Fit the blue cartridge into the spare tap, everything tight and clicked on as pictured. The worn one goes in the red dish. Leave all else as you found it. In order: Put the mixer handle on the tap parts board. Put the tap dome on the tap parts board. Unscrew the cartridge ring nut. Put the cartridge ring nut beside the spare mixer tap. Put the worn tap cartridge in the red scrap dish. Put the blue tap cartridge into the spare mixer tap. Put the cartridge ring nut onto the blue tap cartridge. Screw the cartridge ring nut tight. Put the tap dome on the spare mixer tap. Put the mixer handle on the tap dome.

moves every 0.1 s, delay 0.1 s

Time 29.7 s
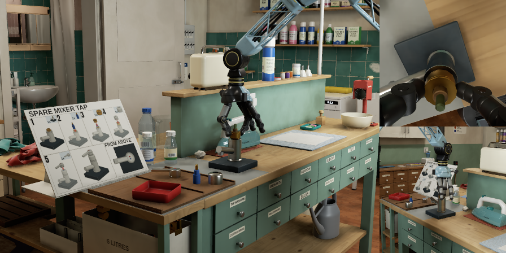C510 R545582717500600500584500555034t500467675i530601674m500525677r470603673e626442675

R501499501499451500500i500499500r500495502
R501499500500451500500i500499500r500495502e510499523
R501499500500451500500i500498500
R501499501499451500500
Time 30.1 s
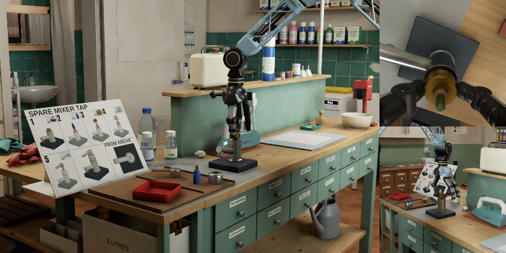C510 R544582717500600501525499597034t500467675i530597675m500525678r470597675e629442684

R501499501499451500500
R501499501499451500500
R501499501499451500500
R501499501500451500500
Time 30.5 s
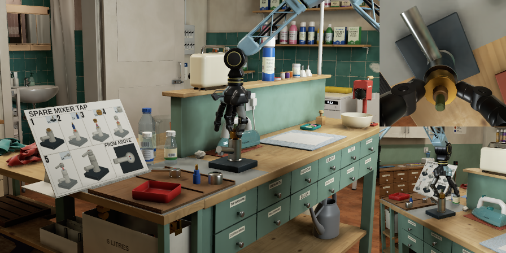C510 R544582717500600500452500588034t500467675i530595676m500525678r470595676e632443693

R502499501500451500500
R502498501500451499500
R502498501500451499500e509507524
R502499502499452499500
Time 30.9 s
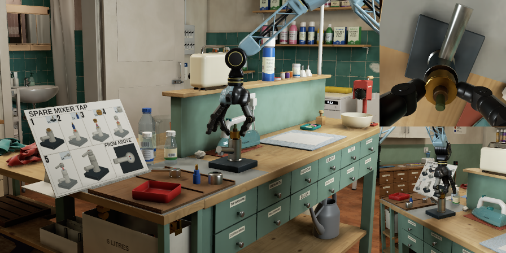C510 R544582716500600501405500532034t500468675i530595676m500525678r470595676e636444700

R502498502499453500500
R502498502500454500500
R502498502500454499500
R501498502500453499500
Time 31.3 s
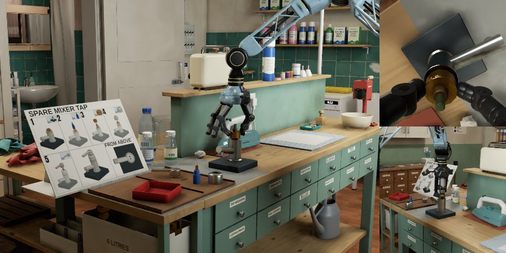C510 R544582716499600500408499461034t500468675i530595676m500525678r470595676e639447710

R501498503500453499500
R501498503501453500500e508511521
R501498503501453500500
R501498503500454500500
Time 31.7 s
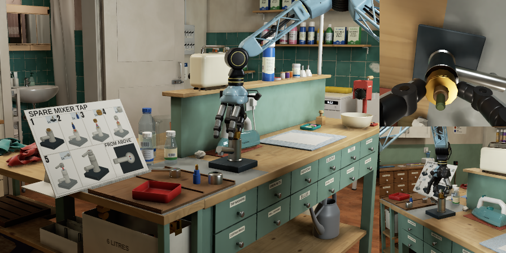C510 R544582715500600500456500410034t500468675i530595676m500526678r470595676e642452719

R501498503500455499500t500525491i500499501
R501498503501455499500
R501498503501455500500e506513518
R501498503501456500500
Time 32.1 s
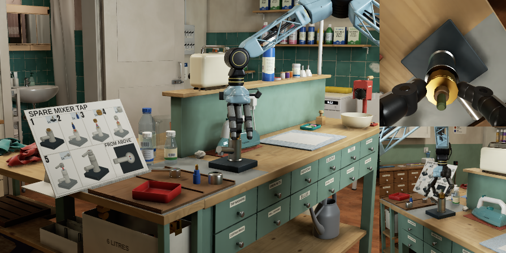C510 R544582715500600499524499403034t500469675i530595676m500526678r470595676e645457727

R501498503501456500500
R501498503501455500500
R501498503500456500500e507516517
R501498503500457500500
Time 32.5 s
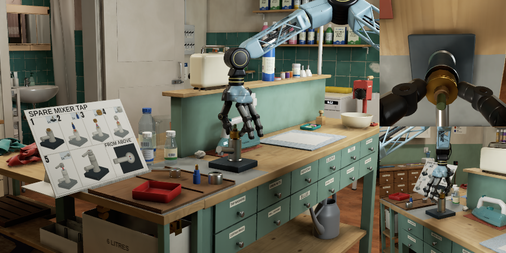C510 R545582715500600500580499439034t500469675i530594677m500526678r470595676e647463734

R501498503501458501500
R501498503501464501500m500459480
R501498503500472500500e504511510
R500498503500485500500
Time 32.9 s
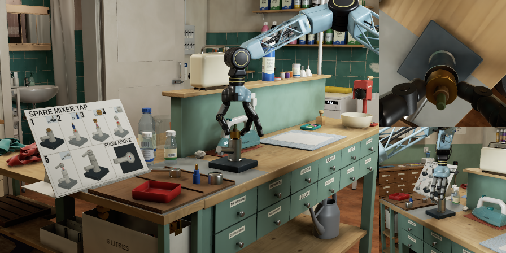C510 R545582716500600500600500496035t500468676i530594677m500526678r470595676e649469740

hold
hold
R500500500500500500500
hold
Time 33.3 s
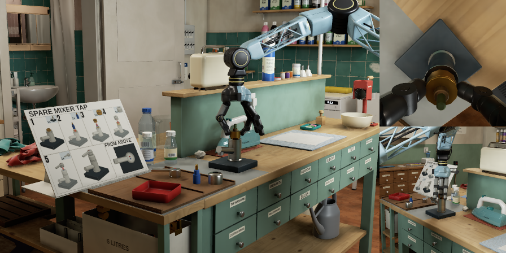C510 R545582716500600500599500510034t500468676i530594677m500526678r470595676e650472741

hold
hold
R500500500500500500500
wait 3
R500499501500502501500t500523492m500462482
R501498503500504501500t500510497m500482494
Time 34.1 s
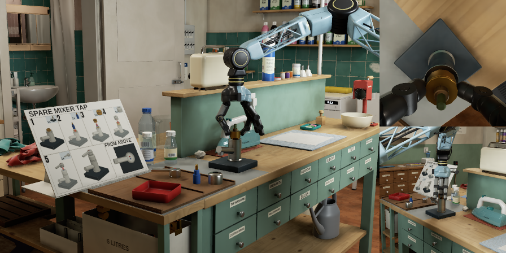C510 R545582716501600500599499511034t500468676i530594677m500526678r470595676e649472741

R501498503500504500500t500499500m500499500
R500498502501506500500m500501500
R500499501501514500500
R500499500500524500500t500499500m500500499
